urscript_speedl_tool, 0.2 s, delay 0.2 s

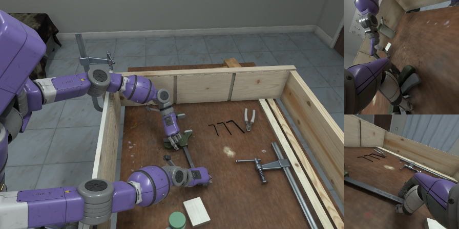R 110 938 617, 6 95 30, 97 -13 22, 25, tips 15 27 124, 21 66 126, 4 67 125, -13 67 122. L 19 939 833, 34 94 5, -14 0 99, 56, tips 15 2 124, 16 -95 125, 6 -43 75, -10 -40 66. Camera 958, 0 68 73, 100 0 0

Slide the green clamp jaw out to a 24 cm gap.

speedl(in_tool([0.000, 0.000, 0.000, 0.00, 0.00, 0.00]), a=5) # right
rq_move(255) # right
set_thumb([0.010, 0.107, -0.035]) # right
set_index([-0.005, -0.071, -0.015]) # right
set_middle([0.000, -0.045, -0.010]) # right
set_ring([0.000, -0.022, 0.000]) # right
speedl(in_tool([0.000, 0.000, 0.000, 0.00, 0.00, 0.00]), a=5) # left
rq_move(133) # left
set_thumb([0.000, -0.005, -0.001]) # left
set_index([0.000, 0.009, -0.001]) # left
set_middle([0.000, 0.000, 0.000]) # left
set_ring([0.000, 0.000, 0.000]) # left
